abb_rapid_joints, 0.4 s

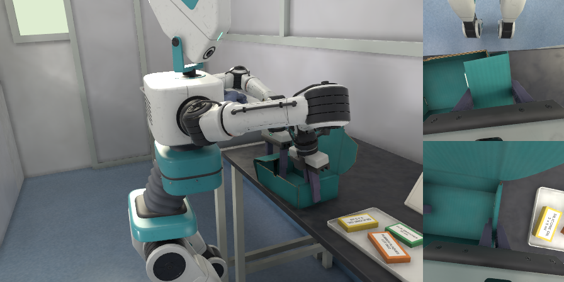R joints 111 49 -124 127 -102 63 70, 404 -193 27, 21 3 -98, 16 -99 0, 8. L joints 93 20 -101 108 -91 80 -83, 379 37 22, 0 0 -100, -16 99 0, 74. Torso joints 301. Base. Camera -151 -1085 575, 24 92 -32, 96 -27 -5
T_ROB_R: MoveAbsJ [111.2,48.8,-124.1,127.2,-101.6,63.0,70.0], vmax, fine, tool0;
T_ROB_R: g_MoveTo 8.4;
T_ROB_L: MoveAbsJ [92.8,20.0,-101.3,107.8,-90.6,79.7,-83.0], vmax, fine, tool0;
T_ROB_L: g_MoveTo 74.3;
Set_torso [301.0];
Set_base [0.0,0.0,0.0];

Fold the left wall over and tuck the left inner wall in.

T_ROB_R: MoveAbsJ [110.7,48.8,-124.3,126.7,-101.8,62.5,69.8], vmax, fine, tool0;
T_ROB_R: g_MoveTo 0.0;
T_ROB_L: MoveAbsJ [92.0,19.5,-103.3,107.0,-91.8,77.4,-83.1], vmax, fine, tool0;
T_ROB_L: g_MoveTo 69.8;
Set_torso [302.1];
Set_base [0.0,-0.1,0.0];
